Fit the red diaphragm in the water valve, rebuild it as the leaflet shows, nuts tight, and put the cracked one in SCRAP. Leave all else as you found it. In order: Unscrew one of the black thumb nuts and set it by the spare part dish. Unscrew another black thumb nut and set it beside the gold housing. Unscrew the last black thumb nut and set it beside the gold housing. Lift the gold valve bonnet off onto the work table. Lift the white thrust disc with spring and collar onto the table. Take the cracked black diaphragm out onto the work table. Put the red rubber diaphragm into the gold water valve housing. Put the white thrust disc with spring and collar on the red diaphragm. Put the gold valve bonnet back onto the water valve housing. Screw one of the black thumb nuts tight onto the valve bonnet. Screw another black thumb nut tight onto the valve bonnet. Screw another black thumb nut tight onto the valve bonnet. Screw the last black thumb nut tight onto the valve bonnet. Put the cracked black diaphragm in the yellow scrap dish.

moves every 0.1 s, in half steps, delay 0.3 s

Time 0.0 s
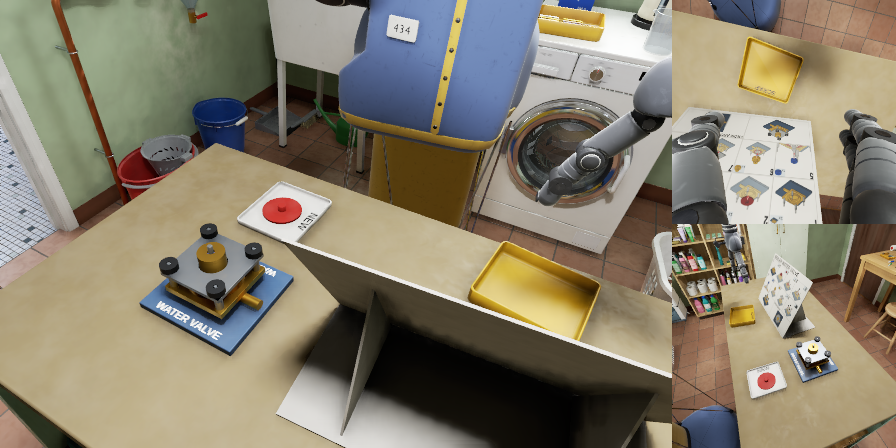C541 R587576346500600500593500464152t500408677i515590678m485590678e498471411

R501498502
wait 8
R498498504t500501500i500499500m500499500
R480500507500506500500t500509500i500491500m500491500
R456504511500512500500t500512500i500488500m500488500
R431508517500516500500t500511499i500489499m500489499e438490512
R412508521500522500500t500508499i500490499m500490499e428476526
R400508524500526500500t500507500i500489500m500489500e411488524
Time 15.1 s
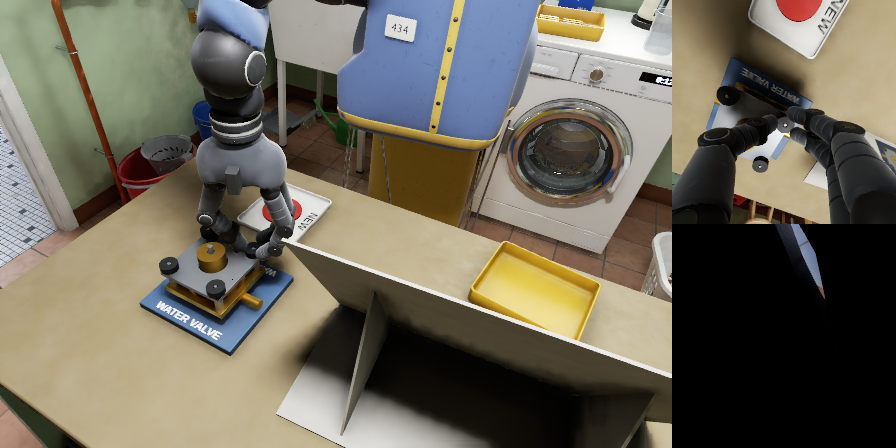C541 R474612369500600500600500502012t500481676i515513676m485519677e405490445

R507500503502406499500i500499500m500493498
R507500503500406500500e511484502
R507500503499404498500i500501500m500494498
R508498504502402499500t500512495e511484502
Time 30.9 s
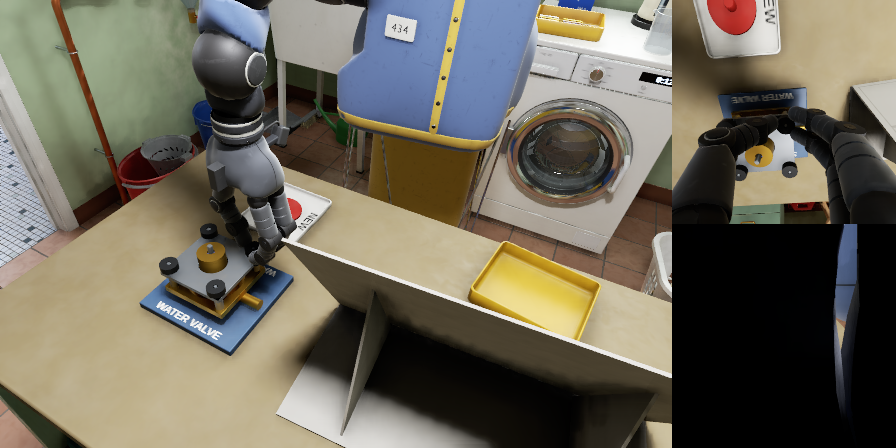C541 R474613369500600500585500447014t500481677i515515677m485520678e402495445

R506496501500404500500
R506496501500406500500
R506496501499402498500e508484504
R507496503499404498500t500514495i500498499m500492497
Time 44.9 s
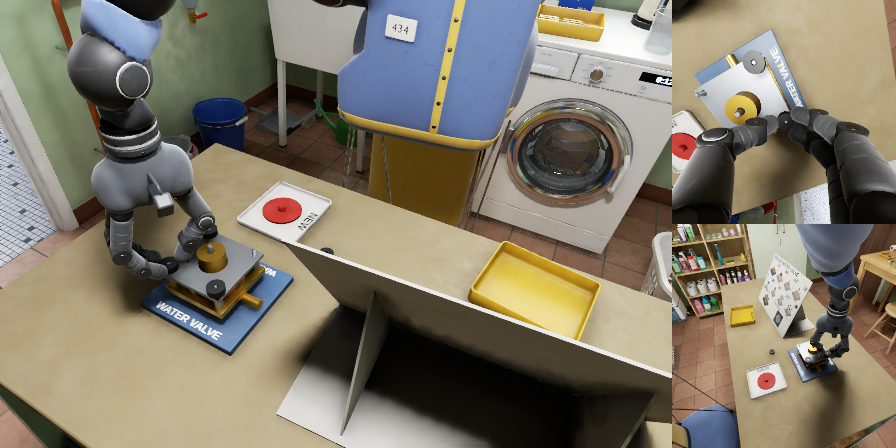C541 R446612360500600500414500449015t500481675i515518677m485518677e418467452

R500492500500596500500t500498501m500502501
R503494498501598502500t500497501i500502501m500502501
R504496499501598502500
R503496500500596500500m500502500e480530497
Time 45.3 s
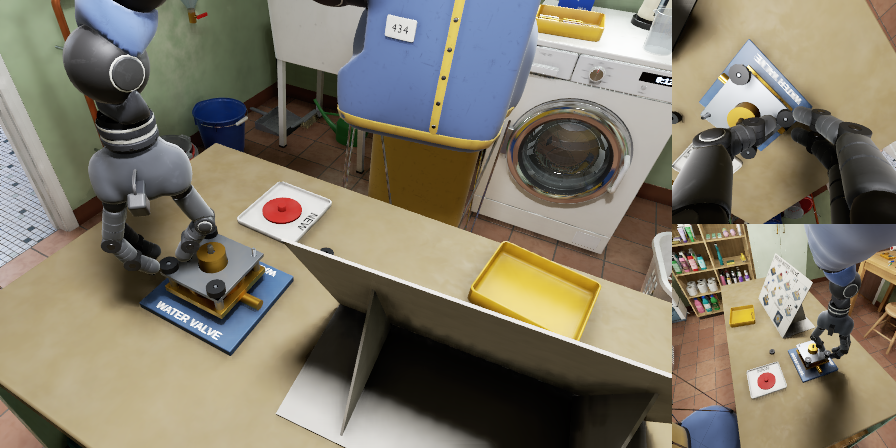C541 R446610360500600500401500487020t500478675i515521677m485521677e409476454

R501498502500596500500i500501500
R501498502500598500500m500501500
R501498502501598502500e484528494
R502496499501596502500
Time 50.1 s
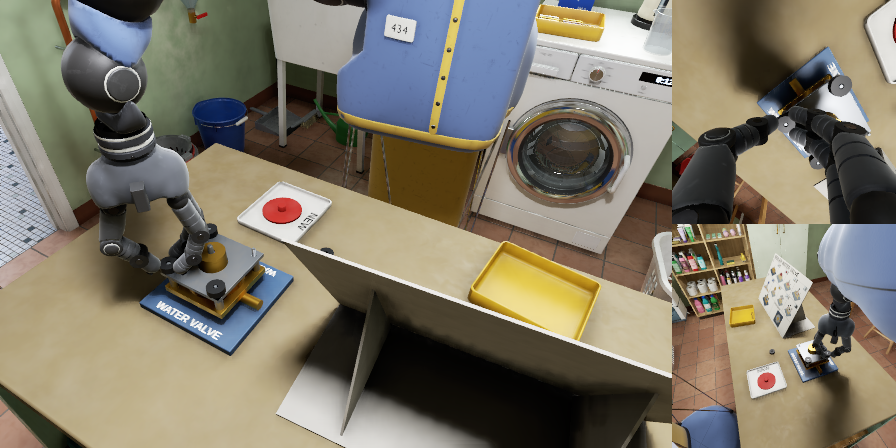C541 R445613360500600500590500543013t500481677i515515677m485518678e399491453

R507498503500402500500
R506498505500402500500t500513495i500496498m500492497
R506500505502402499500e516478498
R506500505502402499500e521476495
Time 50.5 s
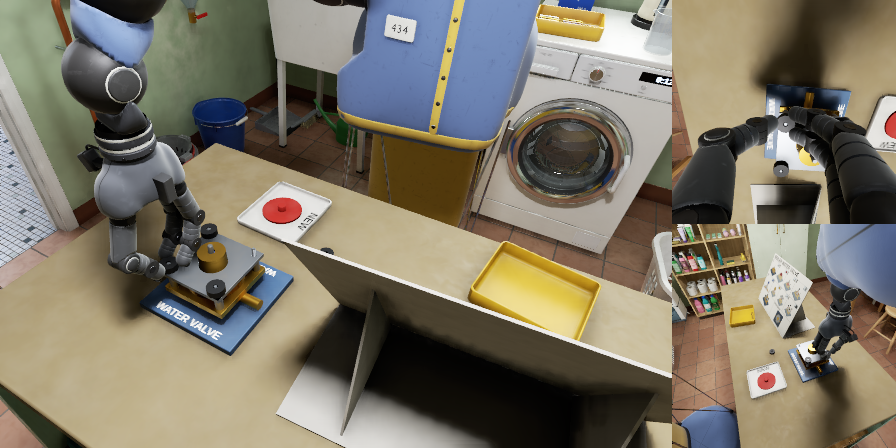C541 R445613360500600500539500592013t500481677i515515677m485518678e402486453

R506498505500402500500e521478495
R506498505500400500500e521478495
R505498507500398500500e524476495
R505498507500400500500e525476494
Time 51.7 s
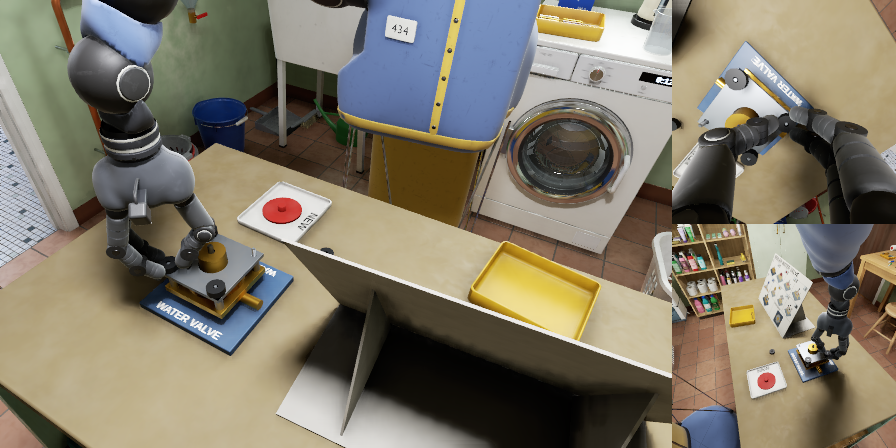C541 R447613360500600500404500472013t500482676i515516677m485519678e419468452

R500498503501500502500
hold
hold
R500496503t500506498i500497500m500495499e487514499
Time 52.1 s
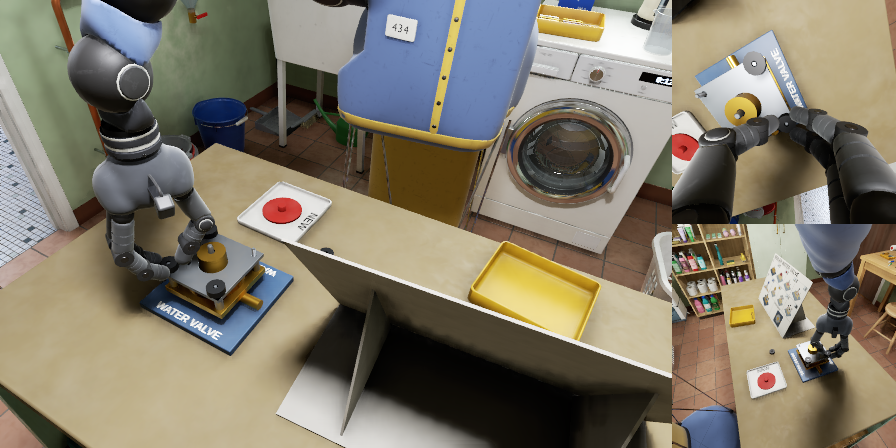C541 R447613360500600500414500448013t500482676i515517677m485519678e420466452

R500494503t500499500i500499500m500499500e480518502
R500492503t500498500i500501500m500501500e480518502
R501488504500508500500t500498500i500503500m500503500e472524502
R502486503500544500500t500497500i500504500m500504500e441558503
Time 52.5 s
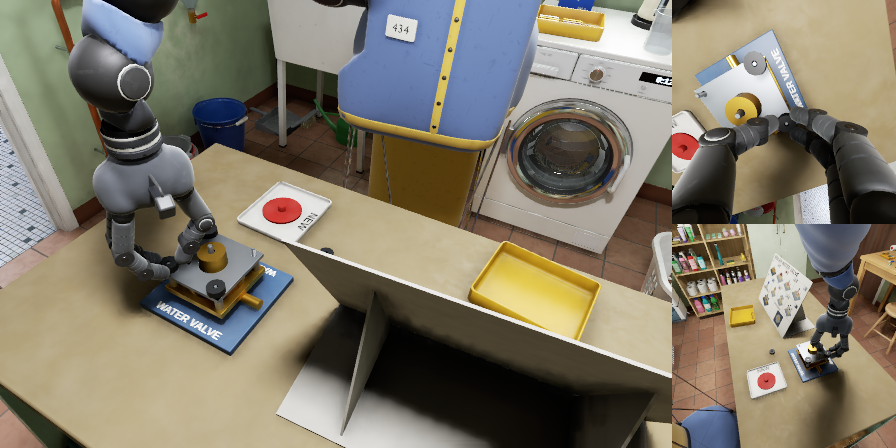C541 R447612360500600500415500448014t500482676i515517678m485519678e420467452

R503488500500582500500t500497500e438568499
R499494498501598502500t500497500i500503500
R503494498501600502500t500498500
R506494498501596502500i500502500
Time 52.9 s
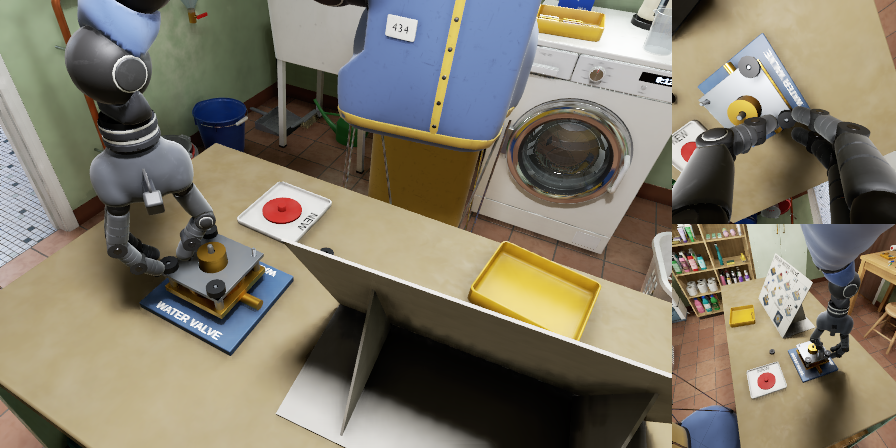C541 R447610361500600500405500468021t500478677i515520678m485522678e412473454

R503496500500598500500t500499500e480530497
R501498502500598500500
R501498502500596500500
R500498500501596502500e482528495
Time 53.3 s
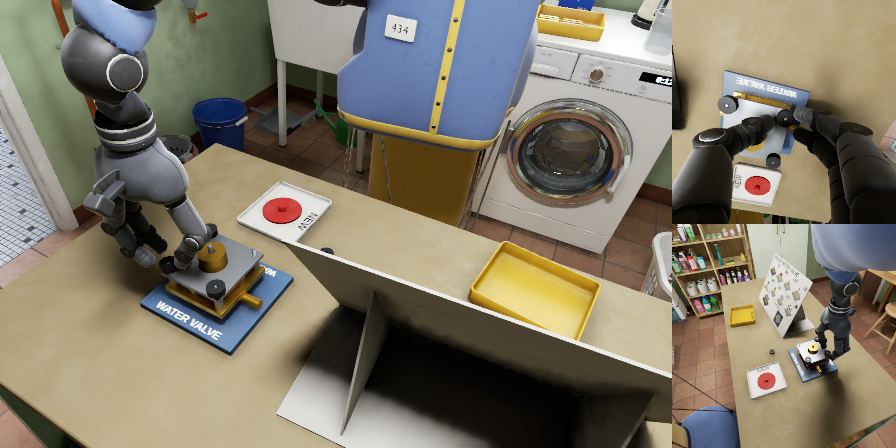C541 R447610360500600501409500540025t500476677i515522678m485523678e405481453

R500498500501596502500
R503496500500596503500
R502498503498596501500e484526499
R501498502500598500500
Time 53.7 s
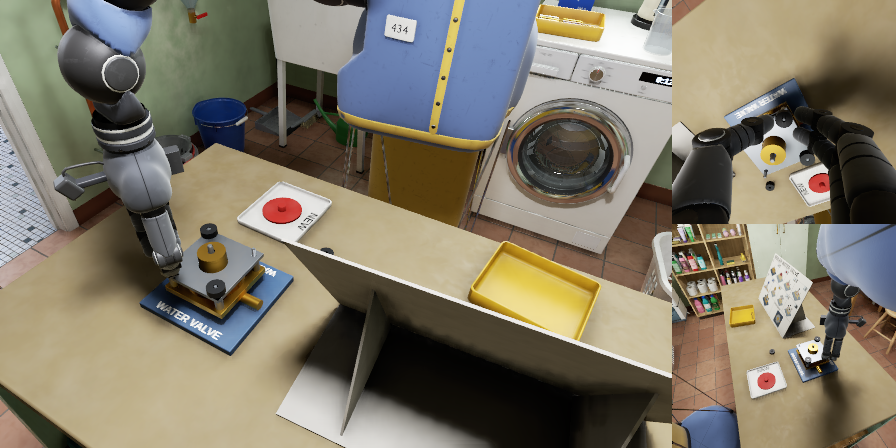C541 R446610360501600500459500591025t500475677i515523678m485523678e401487454

R501498502500598500500
R501498502501596502500e488524496
R502496503501596502500
R504496502500596500500e489522498
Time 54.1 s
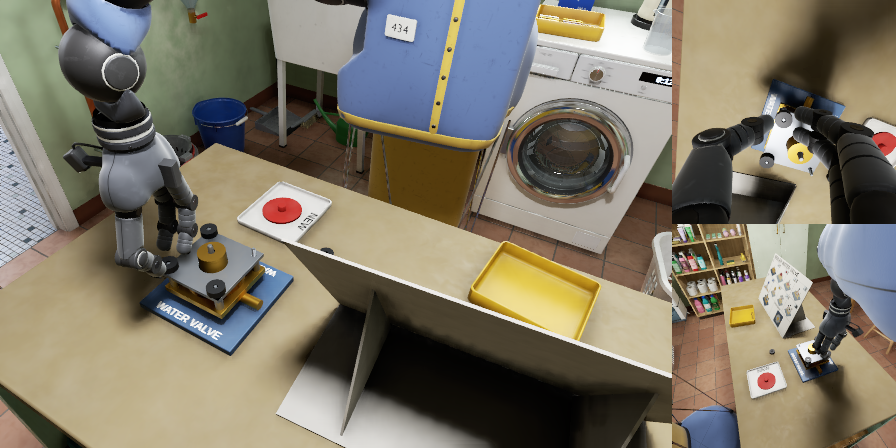C541 R446610360501600500530500595025t500475677i515523678m485523678e398492454

R502498503500598500500
R502496503500598500500
R502498503500596500500e490524497
R502498503501596502500
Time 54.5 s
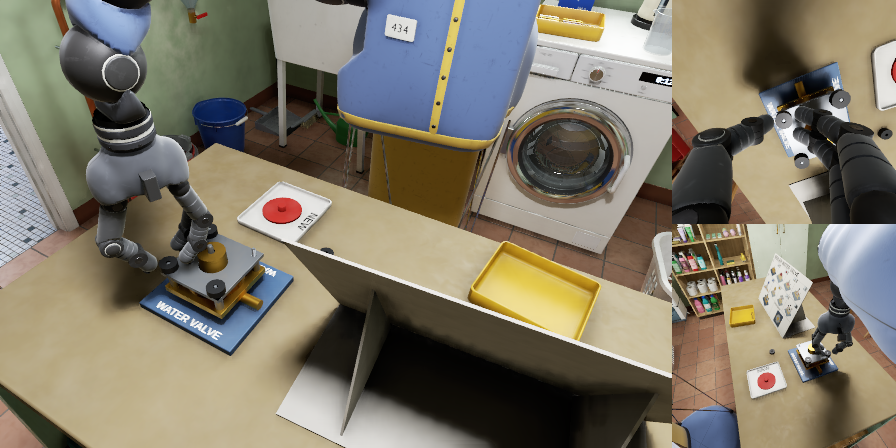C541 R446610360500600500586500551025t500475677i515523678m485523678e395496454

R504498502501596502500e494520495
R506498501500596500500
R504498502500596500500e493518497
R504498502500598500500
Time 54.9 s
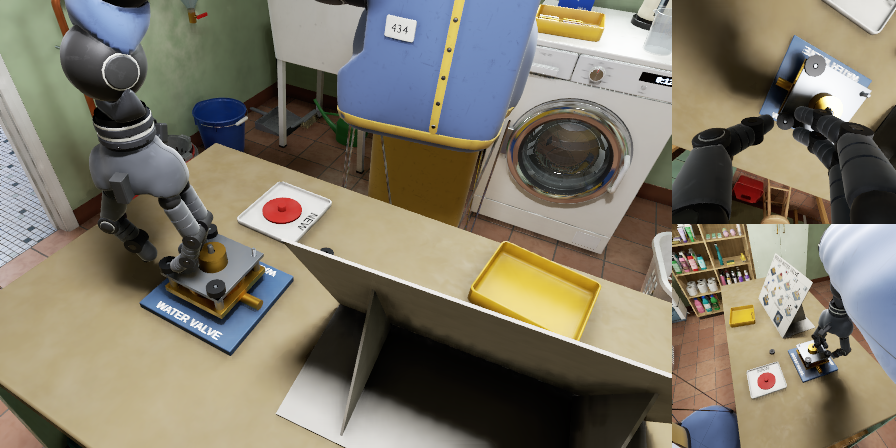C541 R446610361500600500598500480025t500475677i515523678m485523678e393501453

R504496502500598500500
R504500502501594502500e503494498
R504504502501588502500e509482499
R506504501498580501500
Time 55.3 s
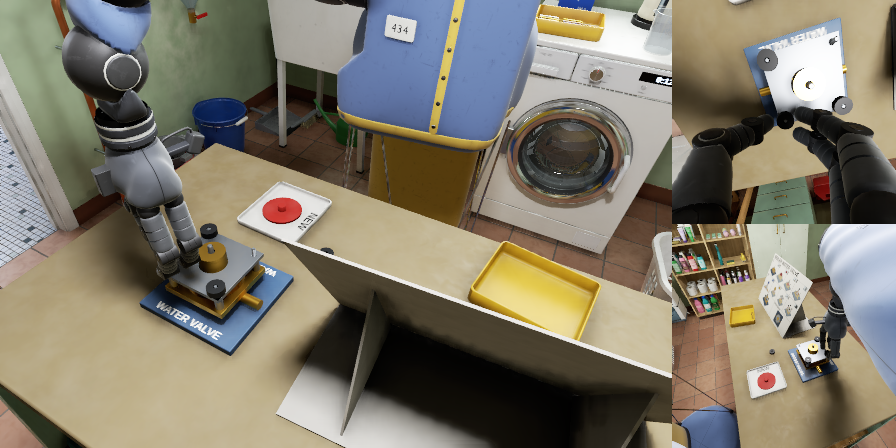C541 R446610361500600500560500420025t500475677i515523678m485523678e392504453

R504504502500550500500
R501500502500518500500
hold
hold
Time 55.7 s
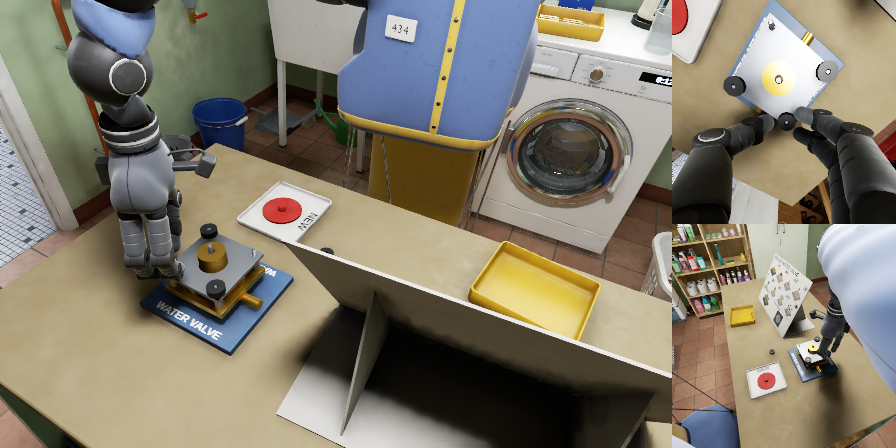C541 R446611361500600500502500400025t500475677i515523678m485523678e392504452

R503502500t500504500i500496500m500495500e503494500
R503506500t500505500i500491500m500494500e506488498
R503504500t500505500i500496500m500494500e503492500
Rt500505500i500495500m500499499e500500500
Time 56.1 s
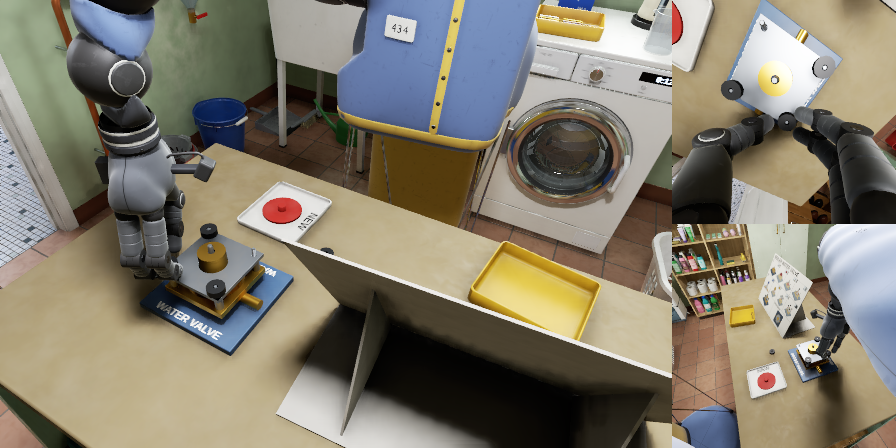C541 R446611361500600500499500400025t500475677i515523678m485523678e392505452

Rt500501500i500499500m500498499
R504500502500494500500t500505498i500495499m500494498
R504500502500460500500t500509496i500492497m500490497
R501498502500422500500t500511495i500490496m500489496
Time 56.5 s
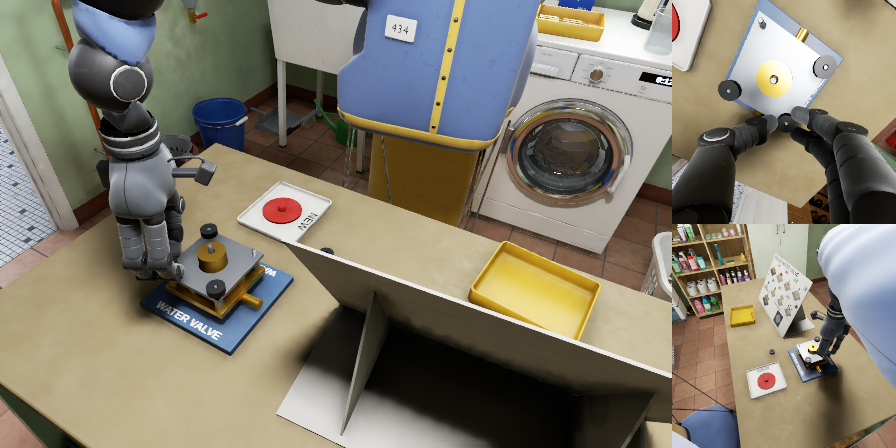C541 R446613361500600500499500400016t500480677i515518678m485520679e393502452

R501498502500404500500e505484504
R501498502500402500500
R503496500500402500500i500492497m500490497
R503498500500404500500e508484501
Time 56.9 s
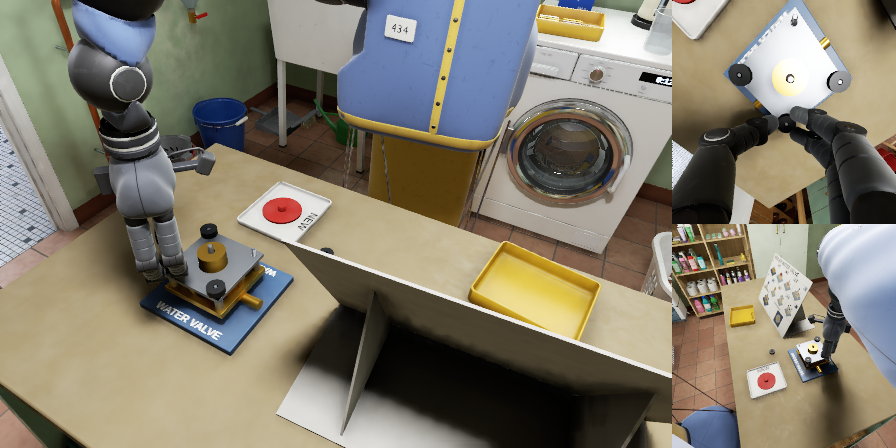C541 R446613361500600500536500407014t500482676i515517678m485519678e393502453

R503496500500404500500
R504496502500402500500e510482500
R504498502500402500500
R504498502500404500500i500495498e510484497
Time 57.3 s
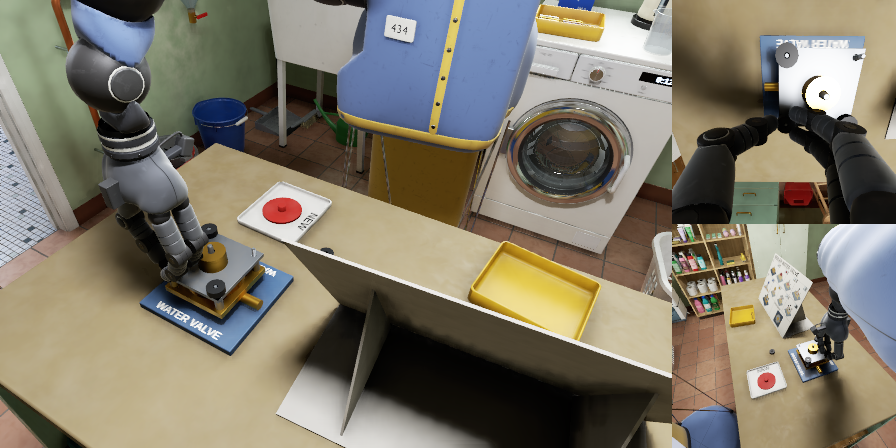C541 R445613361500600500589500455013t500481676i515515677m485518678e395497453

R504498502500404500500
R504498502500402500500e515480497
R504498502500402500500
R504498502500402500500e517480496
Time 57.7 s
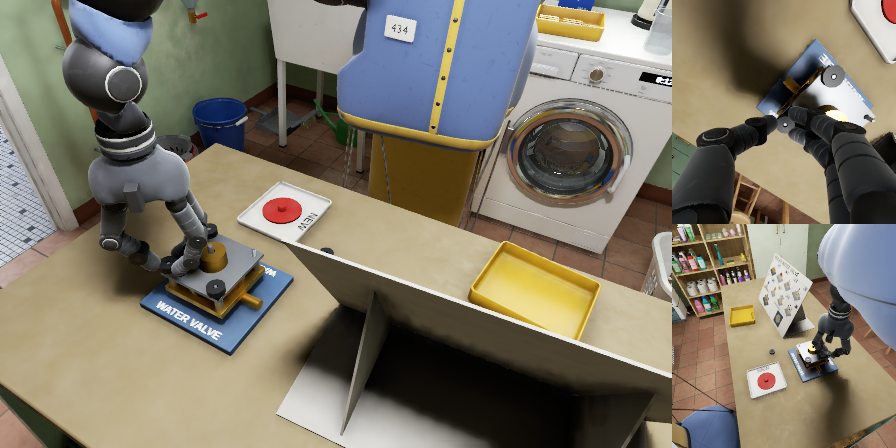C541 R445613360500600500597500526013t500480676i515515677m485517678e398493453

R504498502498402501500
R507498503498402501500e519478496
R505498504500402500500
R507498503500402500500
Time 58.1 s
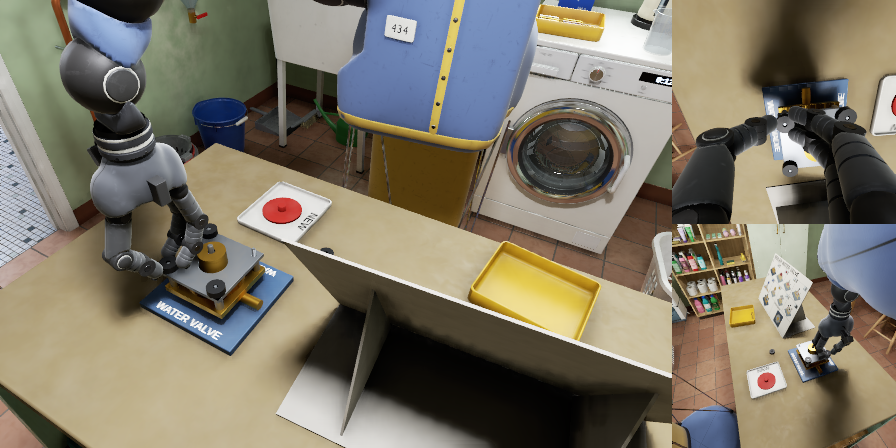C541 R445613360501600500555499584014t500480676i515515677m485517678e401487453

R505498504500402500500e521476495
R505498504500400500500
R506498505500402500500
R506498505500398500500e524476495
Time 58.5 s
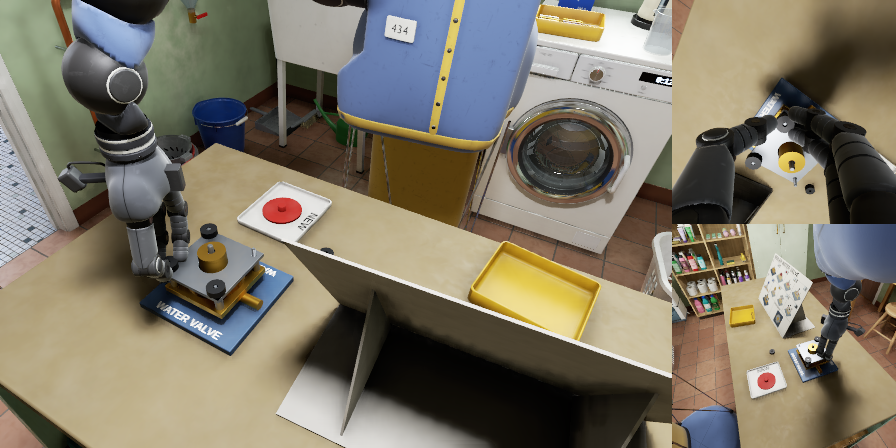C541 R446613360501600500484500599014t500480676i515515677m485517678e405482453

R506498505500398500500e528472495
R506498505500400500500e528474495
R505498507500398500500
R505498507500398500500
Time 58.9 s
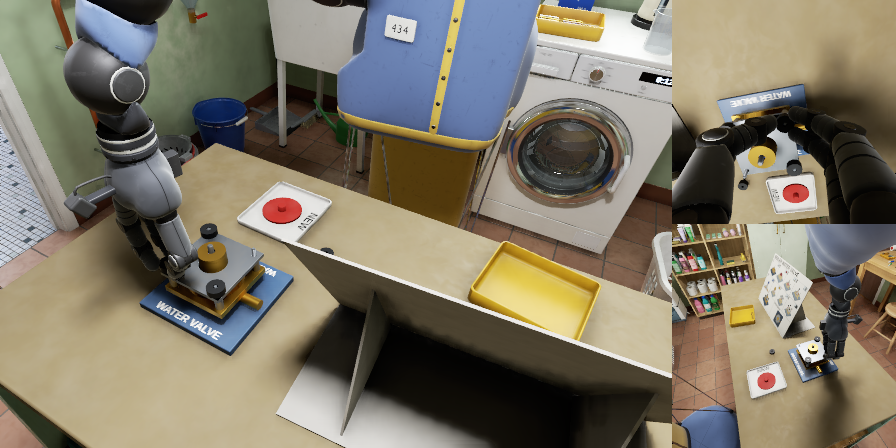C541 R446613360500600500421500561014t500480676i515515677m485517678e411476453

R502498506500400500500
R502498506500402500500
R502498506500424500500
R501498504500464500500
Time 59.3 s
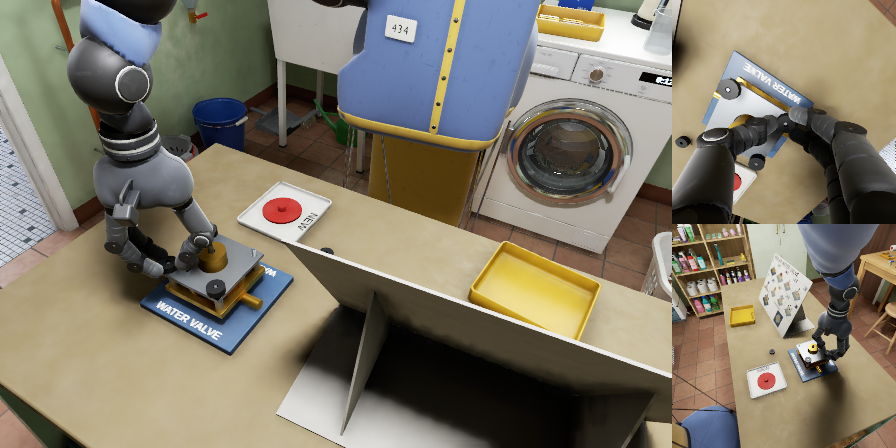C541 R447613360500600500400500490014t500481676i515516677m485517678e417469452

hold
hold
R502496503t500509497i500495499m500494498e488516496
R502492503t500503499i500498499m500498499e479520498
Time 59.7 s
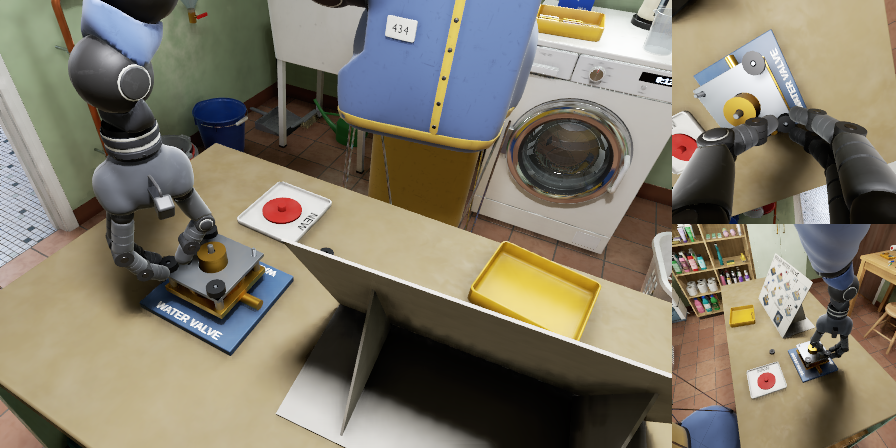C541 R447613360500600500415500448014t500481676i515516677m485518678e421466452

R501490504t500499500i500501500m500501500e478520501
R502488503500508500500t500498500i500502500m500502500e473526500
R502486503501544502500t500497500i500503500m500503500e442560502
R503486500501582502500t500497500m500503500e438568499
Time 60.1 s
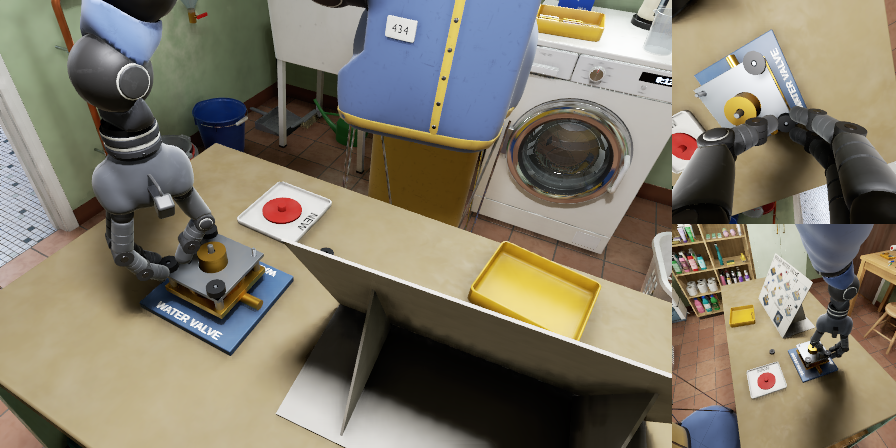C541 R447612360500600500415500448015t500480676i515517678m485519678e419467452

R499492498500598500500i500503500m500503500e459550497
R500494497500600500500t500498500i500503500e477532495
R504496499501598502500i500503500
R503496500501598502500
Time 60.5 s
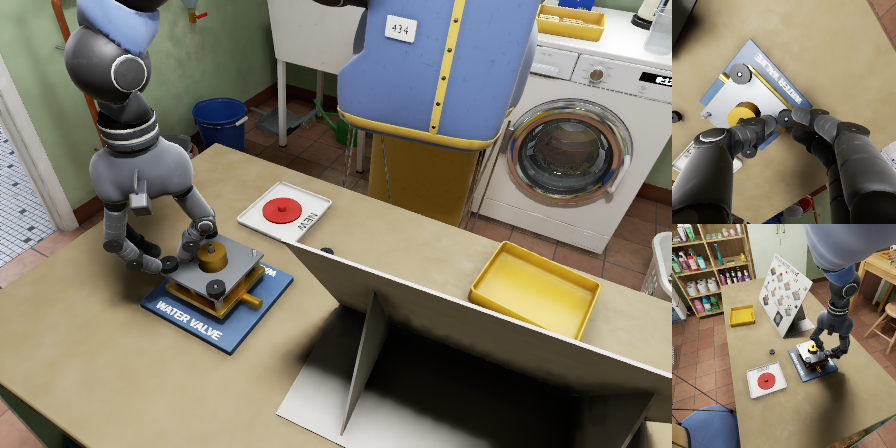C541 R446610360500600500401500486021t500477676i515520678m485522678e409477454

R503498500500596500500
R501498502500598500500i500501500e482530498
R500498503500598500500
R503496500500598500500
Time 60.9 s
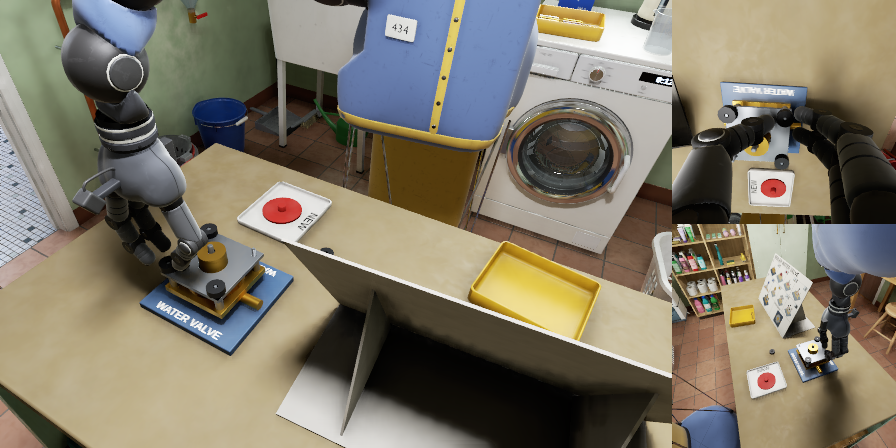C541 R446610360500600500417500556025t500476676i515523678m485523678e404483453

R501498502501596502500e487524495
R501500502501596502500
R503496500500596503500
R501496502500598500500e486526498
